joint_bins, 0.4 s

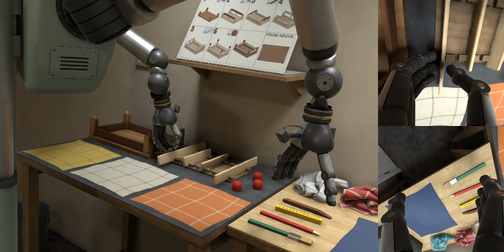R joints -53 133 28 104 -53 16 48, 508 -380 168, 0 0 -100, 0 100 0, 126, tips 0 -75 145, 23 74 147, 0 74 147, -23 74 147. L joints 89 57 -117 115 -52 -20 -102, 488 261 63, 24 -9 -97, 42 -89 19, 17, tips 0 18 145, 23 -17 147, 0 -16 147, -23 -17 147. Torso joints 790. Base. Camera -138 -969 480, 48 85 -24, 88 -47 9

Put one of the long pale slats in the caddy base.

128 128 128 128 128 128 128 255 128 128 128 128 128 128 128 128 128 128 128 128 125 125 128 125 131 127 127 35 128 128 128 128 128 128 128 128 128 128 128 128 128 128 128 128
